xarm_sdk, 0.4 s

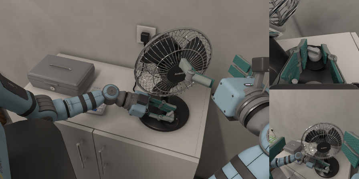R 538 -23 427, 18 98 -7, 96 -19 -20, 120. L 590 152 60, 80 -52 -31, -59 -78 -22, 32. Camera 199 -339 743, 33 66 -68, 90 -44 1
right.set_servo_cartesian([537.9, -23.1, 427.2, -109.0, -77.5, 8.0])
right.set_gripper_position(850)
left.set_servo_cartesian([589.9, 151.7, 60.2, -144.5, -67.2, -70.6])
left.set_gripper_position(224)

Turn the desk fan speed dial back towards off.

right.set_servo_cartesian([537.9, -23.4, 427.2, -108.9, -77.6, 7.9])
left.set_servo_cartesian([589.2, 149.4, 60.0, -145.2, -67.2, -55.7])
left.set_gripper_position(205)
